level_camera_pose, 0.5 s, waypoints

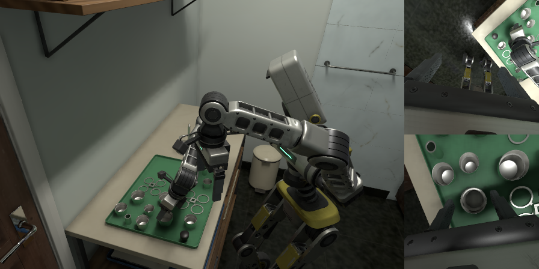R -106 796 740, -37 91 16, 40 0 92, 71. L 38 467 540, 0 100 0, -33 0 95, 110. Base. Camera 869, 2 52 86, 100 -5 0
R473699435463591516540500592071 L509617385500600500467500595110 B500500500

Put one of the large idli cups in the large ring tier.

R473707435462591516539500592071
